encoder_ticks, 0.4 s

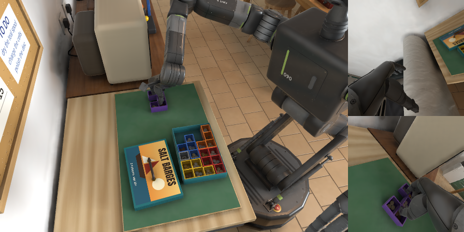R joints 120 42 -128 105 -100 95 -31, 482 -320 37, 0 0 -100, 1 -100 0, 23, tips 15 21 125, 15 73 125, 7 43 68, -10 40 60, -21 40 54. L joints 114 77 -68 116 86 -93 37, 437 357 282, 0 0 -100, -100 0 0, 96, tips 15 12 123, 21 -106 124, 4 -106 125, -13 -107 122, -28 -104 102. Torso joints 192. Base. Camera 779 348 765, -32 -57 -76, -87 50 0
3412,2523,586,3245,911,3127,1695,23,15,21,125,15,73,125,7,43,68,-10,40,60,-21,40,54,3350,2927,1270,3365,3028,992,2473,96,15,12,123,21,-106,124,4,-106,125,-13,-107,122,-28,-104,102,192,0,0,2048

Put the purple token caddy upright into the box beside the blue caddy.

3474,2534,613,3275,934,3168,1641,8,15,25,123,15,69,124,7,44,68,-11,42,60,-21,40,54,3350,2928,1270,3365,3028,992,2473,96,15,12,123,21,-106,124,4,-106,125,-13,-107,122,-28,-104,102,192,0,0,2048
